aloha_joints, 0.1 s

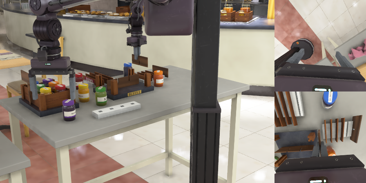R joints -10 120 -57 106 -20 15 -32, 223 -579 157, 0 0 -100, -73 -69 0, 5. L joints 120 80 -130 107 -79 2 -156, 401 422 244, 0 0 -100, 100 -2 0, 110. Torso joints 901. Base. Camera 45 1484 586, 8 -95 -29, -100 -8 -2
[2.096, 1.398, -2.268, 1.861, -1.375, 0.032, -2.725, 1.00, -0.170, 2.097, -0.990, 1.848, -0.343, 0.254, -0.552, 0.04, 0.901, 0.000, 0.000, 0.000]

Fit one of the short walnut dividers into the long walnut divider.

[2.096, 1.399, -2.268, 1.861, -1.375, 0.032, -2.726, 1.00, -0.183, 2.067, -0.810, 1.949, -0.483, 0.159, -0.453, 0.00, 0.900, 0.000, 0.000, 0.000]
